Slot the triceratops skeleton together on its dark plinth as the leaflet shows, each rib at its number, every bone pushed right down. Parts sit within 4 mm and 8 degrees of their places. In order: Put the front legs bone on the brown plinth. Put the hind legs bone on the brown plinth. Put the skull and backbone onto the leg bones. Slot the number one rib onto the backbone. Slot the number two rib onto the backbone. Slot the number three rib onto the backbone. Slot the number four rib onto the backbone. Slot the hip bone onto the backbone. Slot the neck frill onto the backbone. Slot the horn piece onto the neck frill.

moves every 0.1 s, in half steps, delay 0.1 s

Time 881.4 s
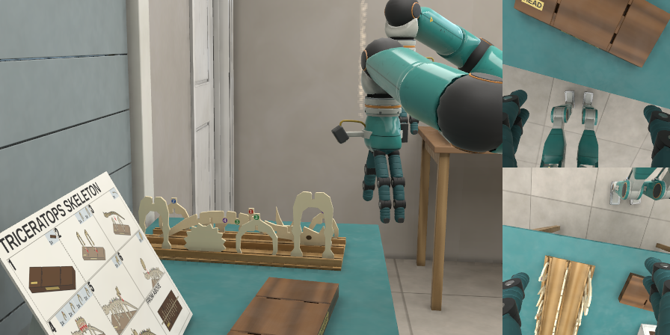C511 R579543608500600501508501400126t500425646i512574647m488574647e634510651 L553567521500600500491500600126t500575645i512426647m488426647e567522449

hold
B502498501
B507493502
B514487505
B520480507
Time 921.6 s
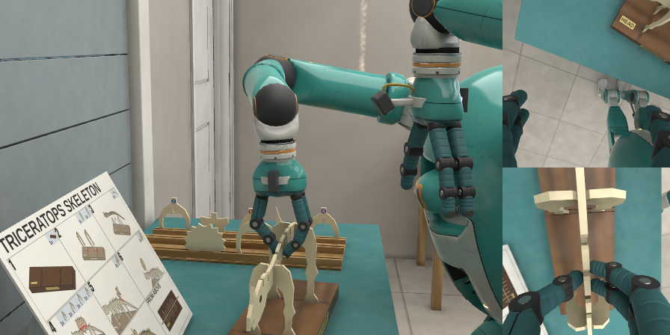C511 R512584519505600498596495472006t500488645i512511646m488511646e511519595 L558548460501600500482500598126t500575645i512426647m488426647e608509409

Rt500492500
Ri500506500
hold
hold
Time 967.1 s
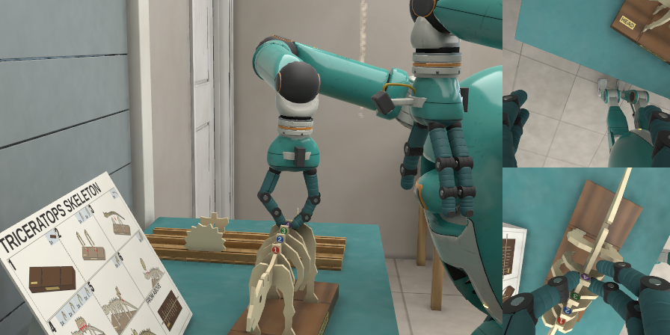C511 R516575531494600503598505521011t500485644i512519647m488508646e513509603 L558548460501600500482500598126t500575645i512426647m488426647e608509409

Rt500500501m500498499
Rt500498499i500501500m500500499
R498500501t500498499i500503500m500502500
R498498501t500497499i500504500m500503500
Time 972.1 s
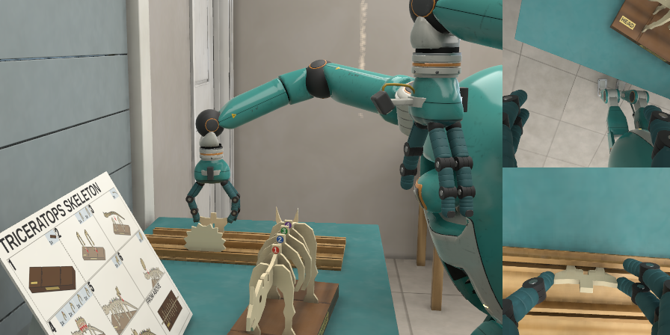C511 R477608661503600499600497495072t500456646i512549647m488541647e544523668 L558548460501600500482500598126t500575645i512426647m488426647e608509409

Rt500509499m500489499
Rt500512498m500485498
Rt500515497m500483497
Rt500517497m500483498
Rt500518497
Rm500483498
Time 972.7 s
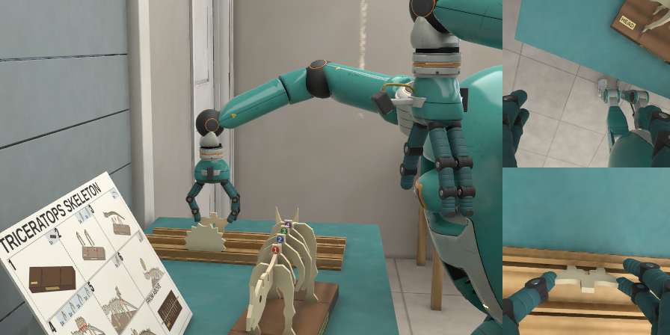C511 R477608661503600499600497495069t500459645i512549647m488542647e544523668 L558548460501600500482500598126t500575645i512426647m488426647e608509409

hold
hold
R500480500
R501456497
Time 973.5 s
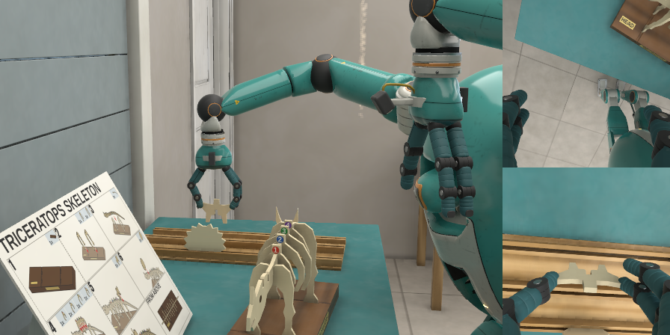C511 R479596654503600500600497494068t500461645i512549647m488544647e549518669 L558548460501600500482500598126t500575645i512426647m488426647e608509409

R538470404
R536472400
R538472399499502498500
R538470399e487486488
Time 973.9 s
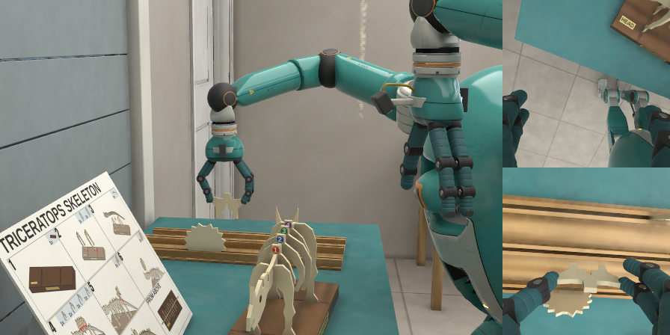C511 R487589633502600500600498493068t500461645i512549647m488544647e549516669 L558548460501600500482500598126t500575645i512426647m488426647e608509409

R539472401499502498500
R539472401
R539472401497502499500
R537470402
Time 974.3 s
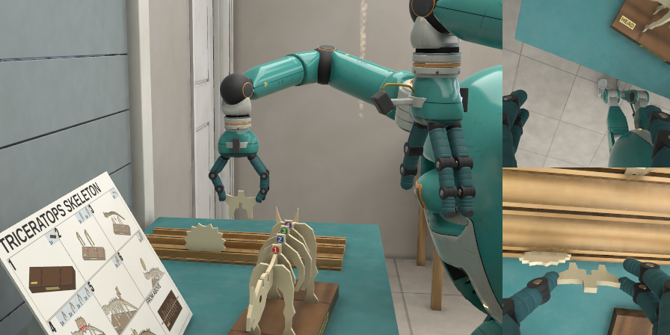C511 R495583611502600500600498492068t500461645i512549647m488544647e544514665 L558548460501600500482500598126t500575645i512426647m488426647e608509409

R537472402500502500500
R537472402e454484454
R539472401499502498500e452478444
R539470401
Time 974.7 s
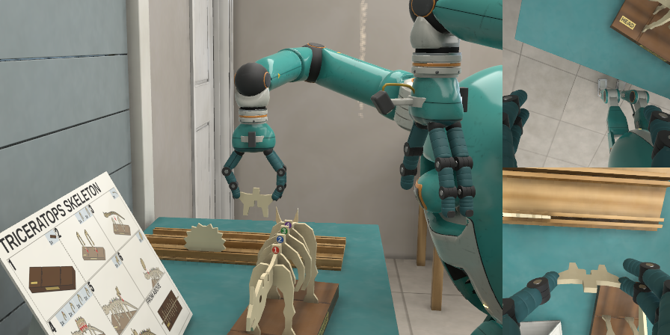C511 R504576589502600500600498491068t500461645i512549647m488544647e534511655 L558548460501600500482500598126t500575645i512426647m488426647e608509409

R537470402499502498500
R537470402
R537472402500502500500
R537474402498502501500
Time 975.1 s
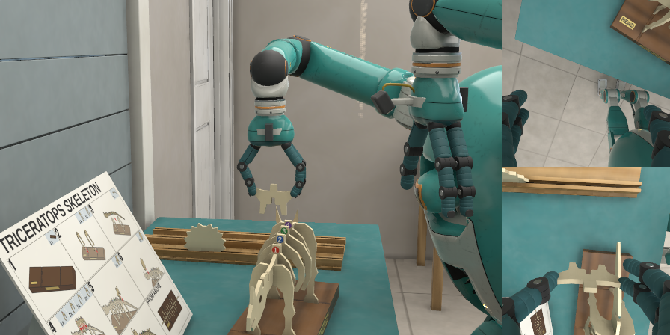C511 R512570568502600500599498489068t500461645i512549647m488544647e523507638 L558548460501600500482500598126t500575645i512426647m488426647e608509409

R536480406e471476415
R531492415
R520516447500502500500
R507534480
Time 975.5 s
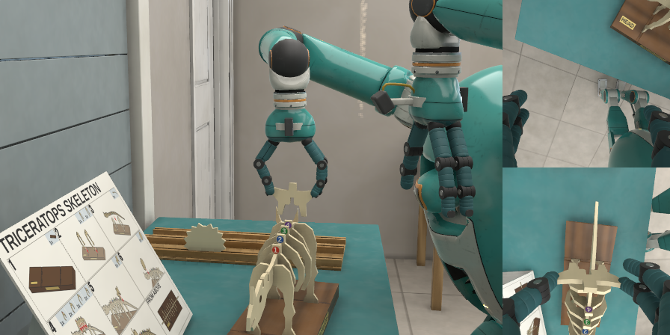C511 R519567548502600500599498488068t500461645i512549647m488544647e518504622 L558548460501600500482500598126t500575645i512426647m488426647e608509409

R501526497
R501510502
hold
hold
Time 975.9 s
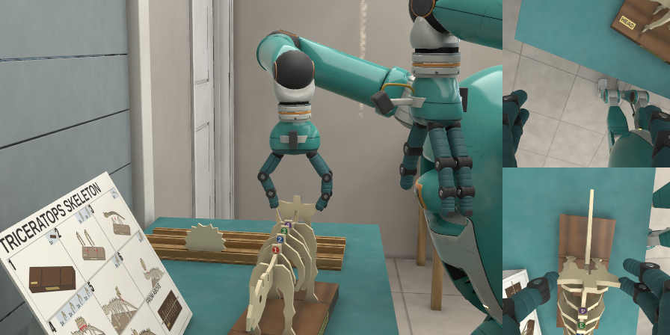C511 R520571547502600500599498488068t500461645i512549647m488544647e517506622 L558548460501600500482500598126t500575645i512426647m488426647e608509409

R498502501499500496500
R496504501496500495500
R496508501
R498512501499500498500
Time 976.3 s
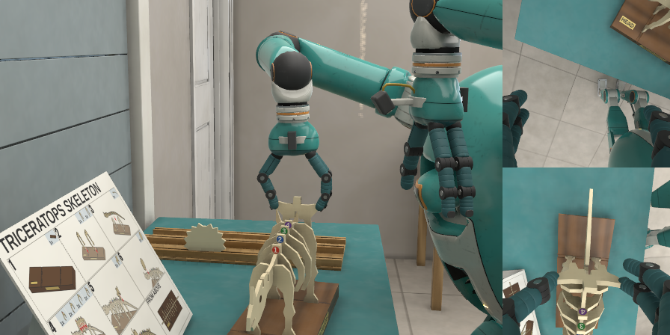C511 R519572547504600498599496488068t500461645i512549647m488544647e517507623 L558548460501600500482500598126t500575645i512426647m488426647e608509409

R500514500
R499516498
R500522500
R500526500
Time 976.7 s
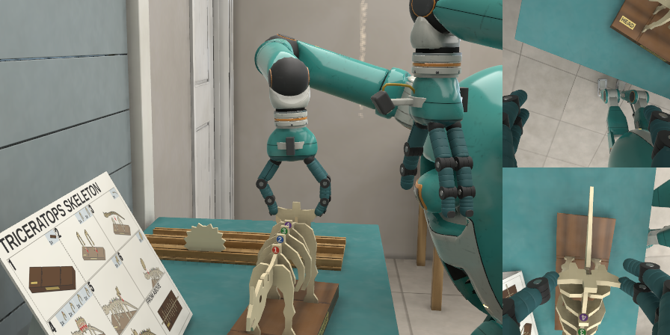C511 R519575547505600498599495488068t500461645i512549647m488544647e516509622 L558548460501600500482500598126t500575645i512426647m488426647e608509409

R500524500
R500522500
R503514501
hold
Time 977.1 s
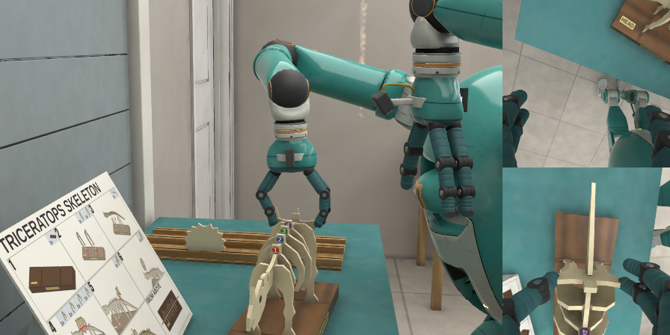C511 R519581547505600498599495488068t500461645i512549647m488544647e515512622 L558548460501600500482500598126t500575645i512426647m488426647e608509409

R500500500
hold
Rt500499501m500485499
Rt500499500m500495500
Ri500501500m500501500
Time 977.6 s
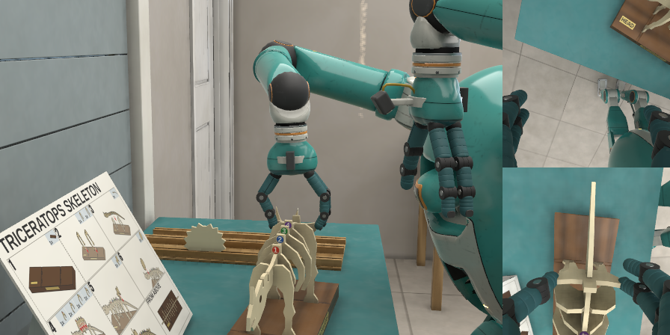C511 R519581547505600498599495488071t500458645i512549647m488542647e515512622 L558548460501600500482500598126t500575645i512426647m488426647e608509409

Rt500501499i500503500m500504500
Rt500499500i500504500m500505500
Rt500497500i500505500m500504500
Ri500501500m500503500
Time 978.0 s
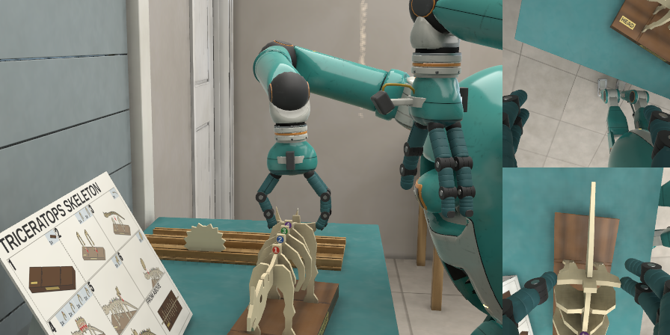C511 R519581547504600498599495488075t500458645i512553647m488547647e515512622 L558548460501600500482500598126t500575645i512426647m488426647e608509409

Rt500493500i500498500m500501500
Ri500496499
Ri500495499
Rm500500499
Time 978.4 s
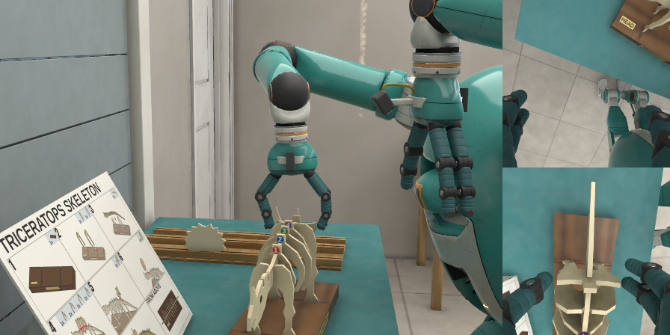C511 R519581547504600498599495488080t500451645i512549646m488548647e515512622 L558548460501600500482500598126t500575645i512426647m488426647e608509409

R500498500
R500494500
R500478500
R499462503500498500500
R489454515500490500500
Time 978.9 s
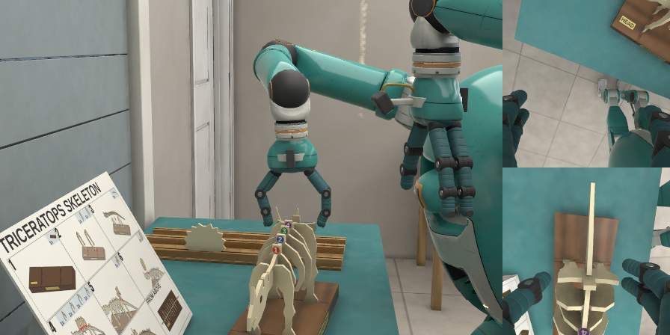C511 R519577547504600498599495488080t500451645i512548646m488548646e516510623 L558548460501600500482500598126t500575645i512426647m488426647e608509409

R476458533501480502500
R460484556499464503500
R448510576498452501500e523514570
R444524586499448503500
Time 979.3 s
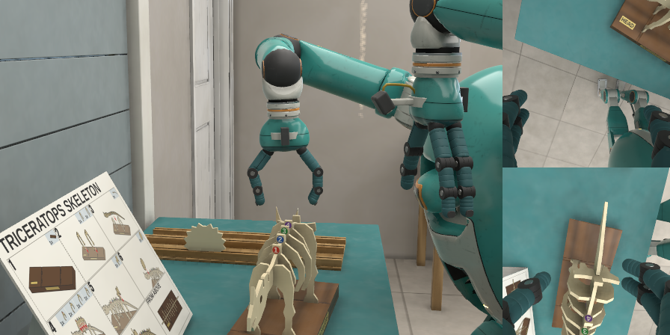C511 R513571557504600499600496509080t500451645i512548646m488548646e520510634 L558548460501600501482500598126t500575645i512426647m488426647e608509409

R444524586500446504500
R444524586499444503500
R443522585499446503500
R443524585499446503500
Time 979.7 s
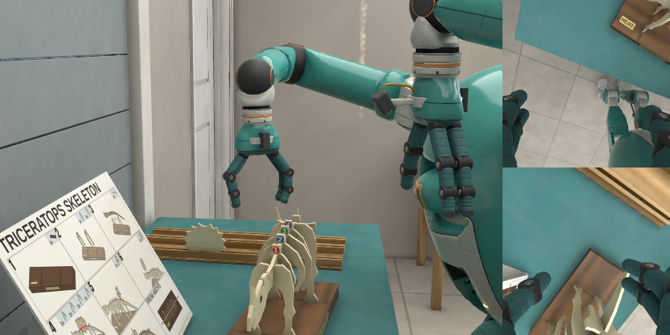C511 R500577576503600499588498547080t500451645i512548646m488548646e526515647 L558548460501600500482500598126t500575645i512426647m488426647e608509409

R441524585500446504500
R441524585501446504500e526508535
R444524586501446504500e524504529
R444522586501444504500
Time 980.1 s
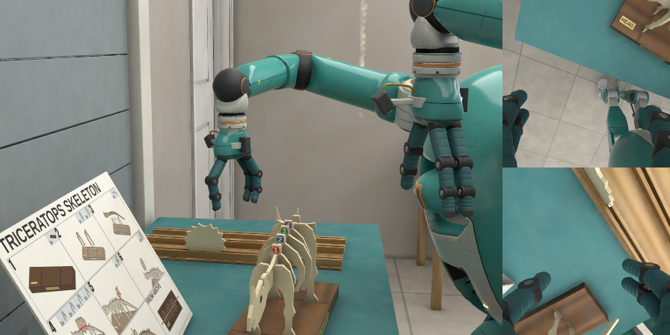C511 R488582595502600500562499578080t500451645i512548646m488548646e532517655 L558548460501600500482500598126t500575645i512426647m488426647e608509409

R443524585501446502500
R447530579501450502500
R454536569501456504500
R472540543501472502500
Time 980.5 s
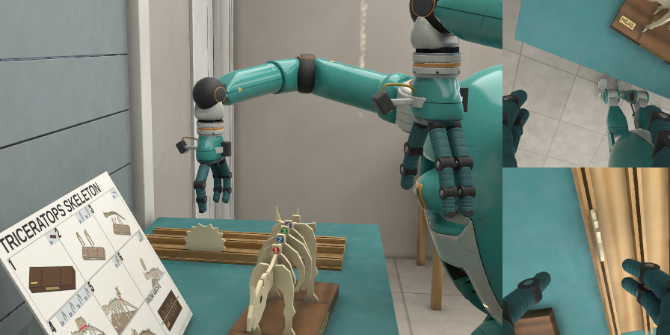C511 R476588613501600500528500596080t500451645i512548646m488548646e534521658 L558548460501600500482500598126t500575645i512426647m488426647e608509409

R489540517501488502500
R499526503
R499510498
hold
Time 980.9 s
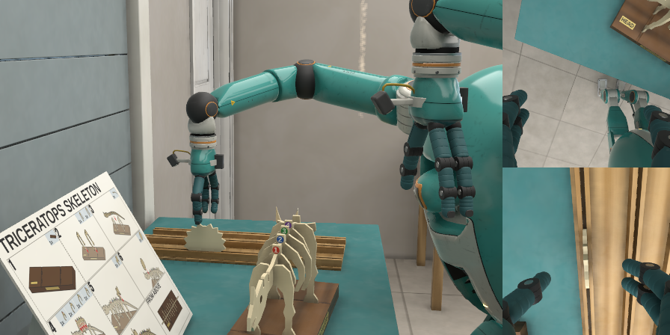C511 R473595617500600501519499598080t500451645i512548646m488548646e534523659 L558548460501600500482500598126t500575645i512426647m488426647e608509409

hold
R503510501t500504500i500495500m500495500
R504522500499500498500t500512500i500487500m500488500
R503532501m500487500
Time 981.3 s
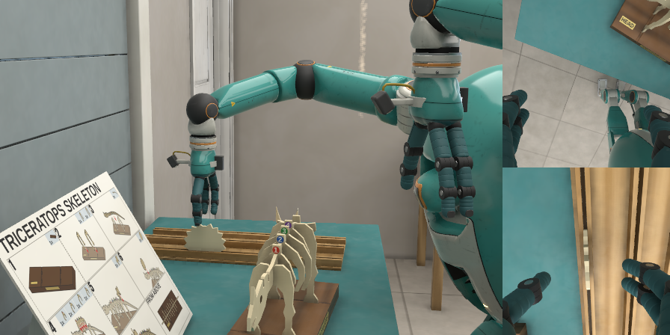C511 R473596617500600501519499598077t500452645i512546646m488546646e534524659 L558548460501600500482500598126t500575645i512426647m488426647e608509409

R500534500t500509500i500488500m500488500
R500530500t500511500i500488500m500488500
R500526500t500511500i500488500m500488500
Rt500511500i500488500m500488500
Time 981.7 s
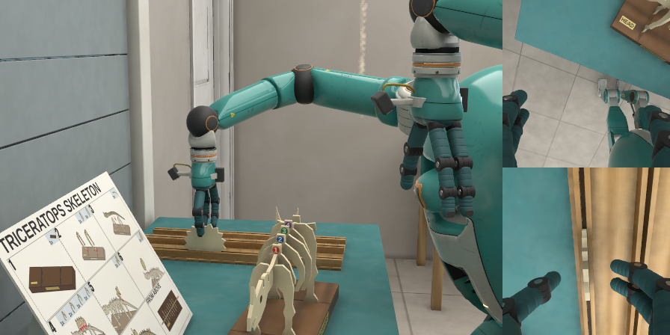C511 R473603617500600500519499598049t500466645i512532646m488532646e533527658 L558548460501600500482500598126t500575645i512426647m488426647e608509409

R502504499t500511500i500489500m500489500
Rt500503500i500498500m500498500
R500500500t500510497i500493498m500492498
Rt500502500i500499500m500499500
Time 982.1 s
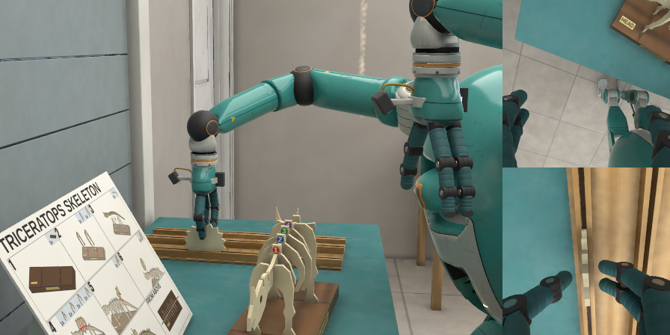C511 R474604617500600500519500598029t500476645i512522646m488522646e533527658 L558548460501600500482500598126t500575645i512426647m488426647e608509409

Rt500509497i500493498m500492498
Rt500500502i500500501m500500501
Rt500503499i500497499m500497499
Rt500498502i500500501m500500501
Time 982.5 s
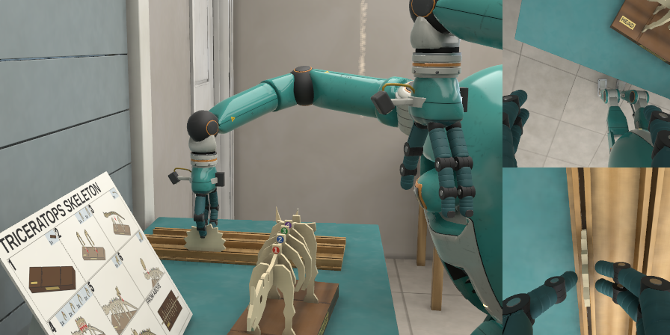C511 R474604617500600500519500598019t500482644i512518646m488517646e533527658 L558548460501600500482500598126t500575645i512426647m488426647e608509409

Rt500502501i500497501m500497501
hold
Rt500504501i500497501m500496501
Rt500504500i500495500m500495500
Rt500505500i500495500m500495500
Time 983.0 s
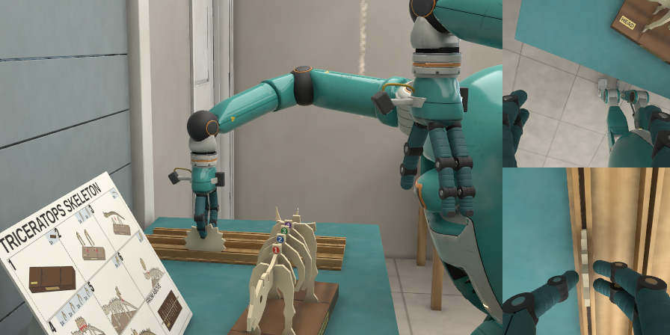C511 R474604617500600500519500598013t500484646i512515647m488514647e533527658 L558548460501600500482500598126t500575645i512426647m488426647e608509409

Rt500505500i500495500m500494500
Rt500505500i500495500m500495500
Rt500505500i500495500m500494500
Rt500500499i500494500m500499500
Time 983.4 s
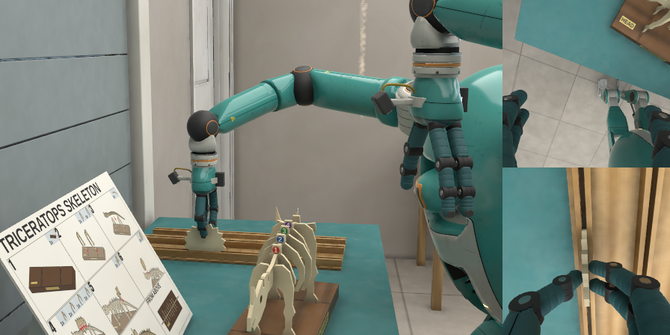C511 R474604617500600500519500598004t500489646i512510647m488509647e533527658 L558548460501600500482500598126t500575645i512426647m488426647e608509409

Rt500508497i500494498m500493497
Rt500517491i500488494m500487493
Rt500525486i500483490m500481490
R500498500
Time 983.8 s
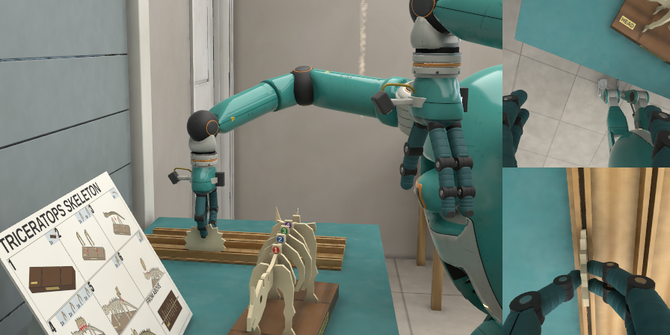C511 R474604617500600500519499598001t500490645i512508647m488508647e533527658 L558548460501600500482500598126t500575645i512426647m488426647e608509409

R500480500t500524487i500483491m500481491
R500456496
R505442479e501472497
R509438458500502500500
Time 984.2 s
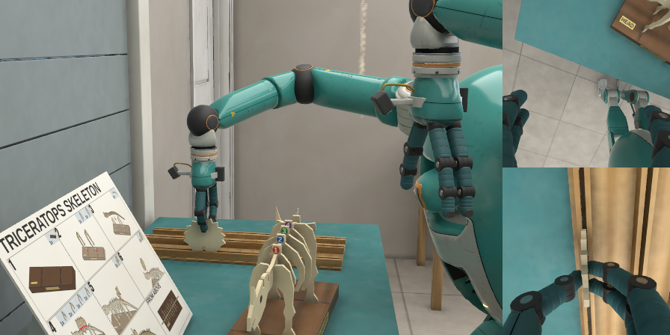C511 R474598616500600500519500598000t500491645i512508646m488508647e533523658 L558548460501600500482500598126t500575645i512426647m488426647e608509409

R516446431
R523460410500502500500
R525466400
R526464397502502499500
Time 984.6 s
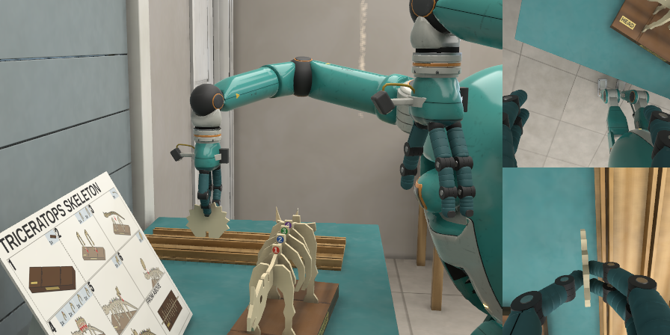C511 R478587600500600500521500598000t500491645i512508646m488508647e528521652 L558548460501600500482500598126t500575645i512426647m488426647e608509409

R526464397501502497500e460484442
R525464398499502498500
R525464398500502500500
R525464400500502500500
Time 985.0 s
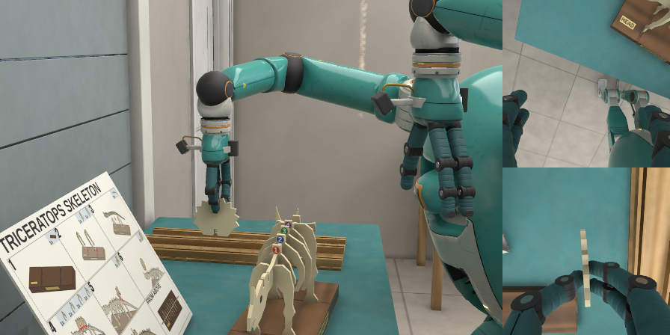C511 R483579577500600501522499598000t500491645i512508646m488508647e520518639 L558548460501600500482500598126t500575645i512426647m488426647e608509409

R525466400502502499500
R525466400
R526464395500502500500e477476414
R525464398
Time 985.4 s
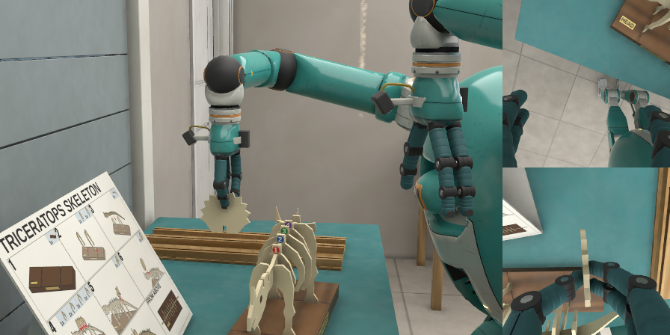C511 R489572555500600502523498597000t500491645i512508646m488508647e514514621 L558548460501600500482500598126t500575645i512426647m488426647e608509409

R525464398500502500500
R525464400500502500500
R525464400500502500500
R525464398500502500500
